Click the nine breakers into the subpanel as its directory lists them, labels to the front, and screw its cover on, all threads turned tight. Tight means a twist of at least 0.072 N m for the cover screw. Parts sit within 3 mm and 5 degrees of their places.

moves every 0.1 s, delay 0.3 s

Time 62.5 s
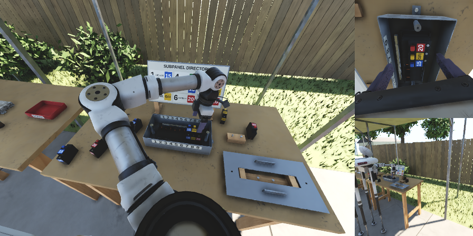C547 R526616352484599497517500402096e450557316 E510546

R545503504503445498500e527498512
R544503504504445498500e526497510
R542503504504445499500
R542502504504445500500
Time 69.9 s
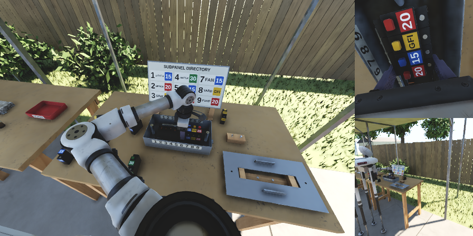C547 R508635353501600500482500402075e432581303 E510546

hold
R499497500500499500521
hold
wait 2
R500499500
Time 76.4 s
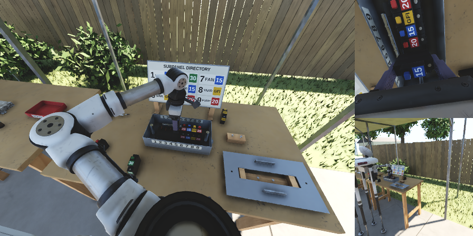C547 R500621354500600500483500401075e429565297 E510546

hold
hold
R502504499
R503510499
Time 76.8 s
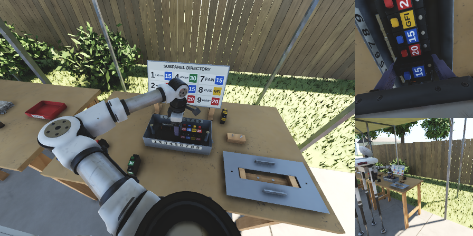C547 R501628354501600500483500401075e429570298 E510546

R502515499
R501517500
R500518500
R500517500
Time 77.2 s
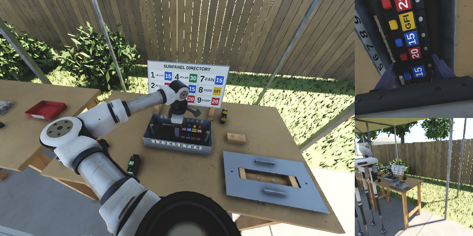C547 R502631353501600500483500401075e429571298 E510546

R500515500
R500513500
R500506500
R500498500
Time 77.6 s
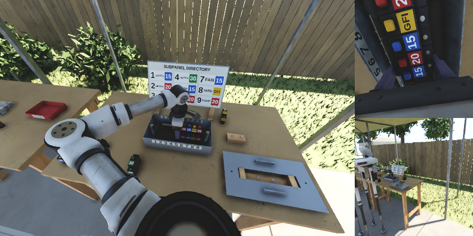C547 R502635354500600500483500401075e430574300 E510546

R500496499
hold
hold
R500496500499500499521
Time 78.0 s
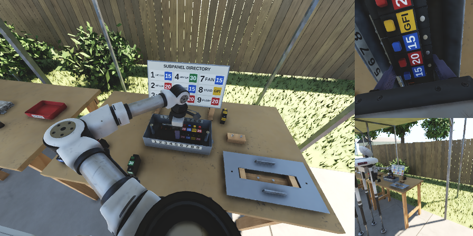C547 R502635353500600500483500401075e429573298 E510546

hold
hold
hold
hold
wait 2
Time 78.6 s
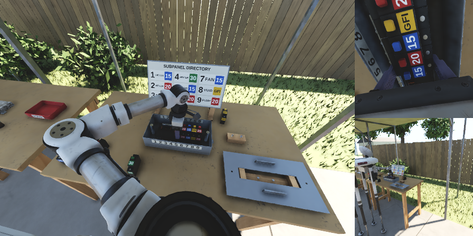C547 R502635354500600500483501401081e429573298 E510546

R500501499500500500500
R500492499
R500478500
R494464496
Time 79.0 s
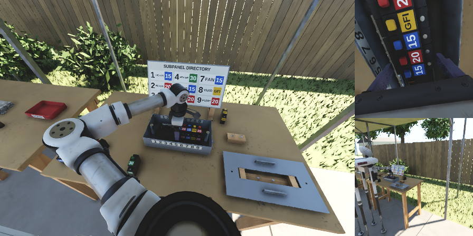C547 R502634354501600500483500401096e429573298 E510546

R485458487
R472466476500499500500
R461484466e474500453
R455499460e472508443
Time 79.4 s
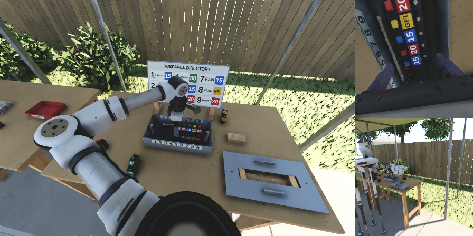C547 R500623352501600500483500401096e429568297 E510546

R453505458499499500500
R453506458499498501500
R453506458
R453505459
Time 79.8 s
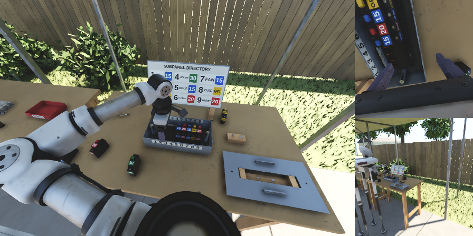C547 R484617338501600500484501401096e419566279 E510546

R454505460500499500500
R460504465
R470503473
R482502483
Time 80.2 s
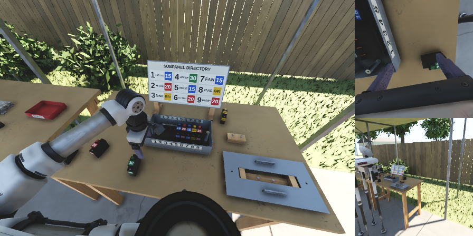C547 R463619321501600500486500401096e412570250 E510546

R492502493
hold
hold
hold
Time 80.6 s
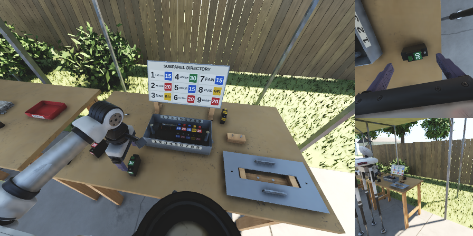C547 R452621310501600500486500401096e413574230 E510546

R500511501
R499523501
R499532501
R499533501
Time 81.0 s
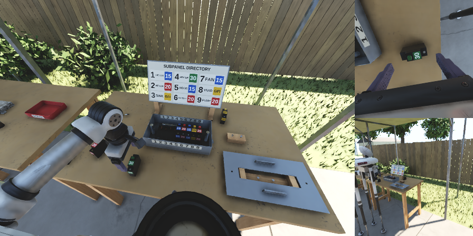C547 R452621311500600500486500401096e413574229 E510546

R500530501
R500523500
R500513500
hold
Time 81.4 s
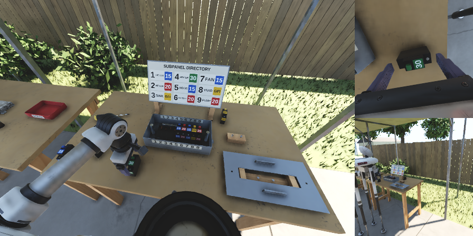C547 R452634311500600500486500401096e413580229 E510546

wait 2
R500500499500500500460
R500500499500500500460
R500500500500500500460
hold
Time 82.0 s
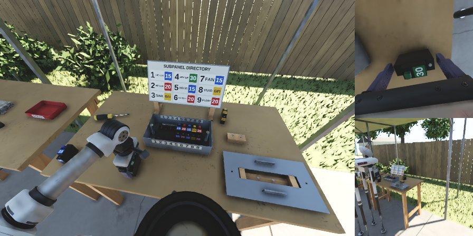C547 R452639311500600500486500401096e413583229 E510546

R500500500500500500460
R500500500500500500460
R500500500500500500490
R500500500500500500490
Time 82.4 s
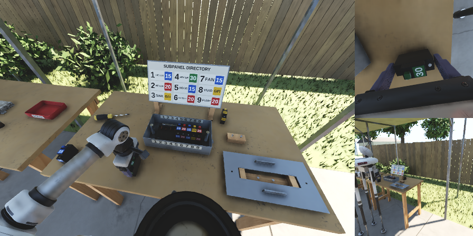C547 R452639311500600500486500401079e413583229 E510546

R500492500500500500490
R500478500
R500463500
R500451501e500477504
R506449507e499476515
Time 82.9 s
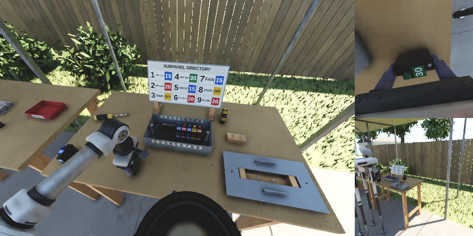C547 R452637311500600500486500401075e413582229 E510546

R516454518
R527468530
R536485539500501500500
R541496544
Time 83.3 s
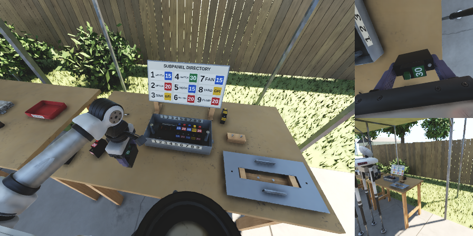C547 R454617313500600500486500401075e413573231 E510546

R542500545500501499500
R541500545500501499500
R541500546
R540503545501501500500
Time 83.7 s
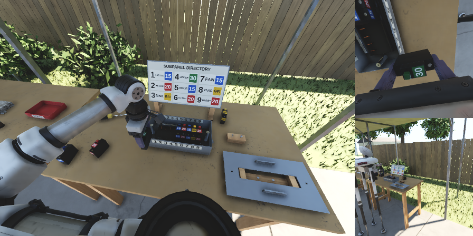C547 R469611329500600499485499401075e413565255 E510546

R539508542501502500500
R531517533
R519530519
R509537507
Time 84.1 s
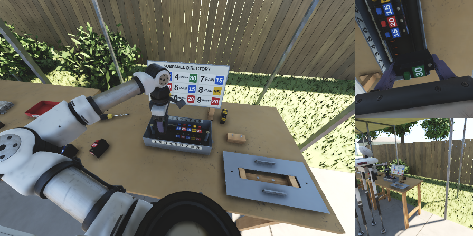C547 R486612348501600499484499401075e421562281 E510546

R504533501
R502522499
R501510499
hold
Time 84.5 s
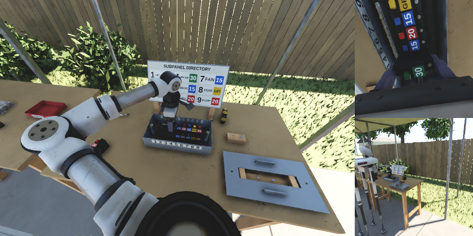C547 R494624355501600500483500401075e427566294 E510546

hold
R501505500
R503511500
R503515500
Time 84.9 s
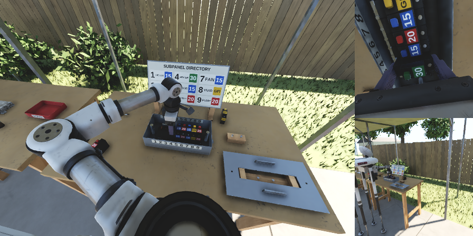C547 R495628355501600500483500401075e427569294 E510546

R501517499
R500518500
R500517500
R500514500
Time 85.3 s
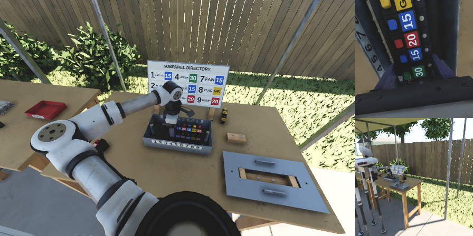C547 R495633355501600500483500401075e427570295 E510546

R500513500
R500506500
R499498500
R499496500
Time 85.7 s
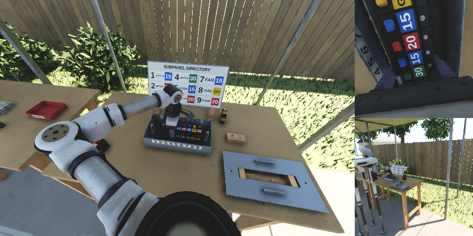C547 R496635355501600500483500401075e427572296 E510546

hold
hold
R500496500500500499521
hold
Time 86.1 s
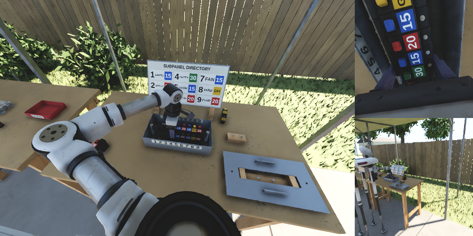C547 R495635355501600500483500401075e427572295 E510546

hold
hold
hold
hold
R500492500
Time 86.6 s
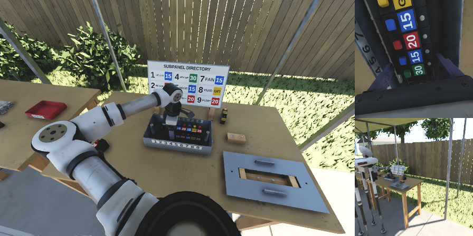C547 R495634355501600500483500401096e427571295 E510546

R500476500
R507463501500500501500
R521456502500501503500
R538464504500501505500
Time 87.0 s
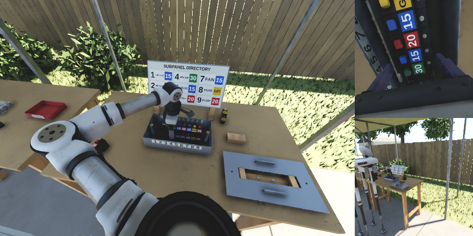C547 R496632355501600500483500401096e427571295 E510546

R552481505501502508500
R560495507502502509500
R563499507502503510500
R562499507502503511500
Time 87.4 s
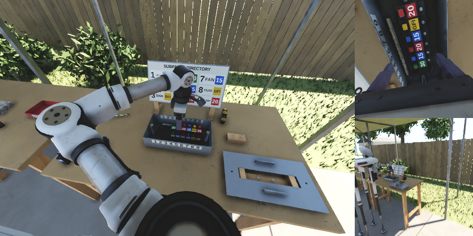C547 R507616356496600500482500402096e433561301 E510546

R562499507503503512500
R562500509503503512500e573496533
R562501512503503511500
R560503518503503510500
